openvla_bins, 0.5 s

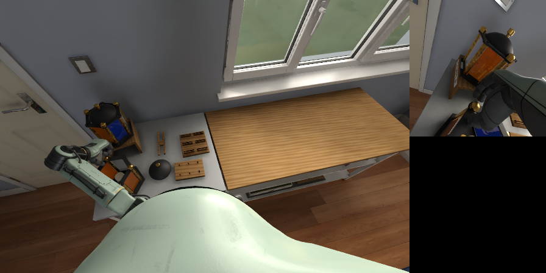R -497 104 829, 0 57 82, 11 -81 57, 39, tips 19 25 149, 31 84 150, 8 84 150, -13 49 79. Base. Camera 1667, 0 -57 -82

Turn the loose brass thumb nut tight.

128 128 128 127 109 99 85 129 128 127 128 128 128 128 128 128 128 128 128 128 128 128
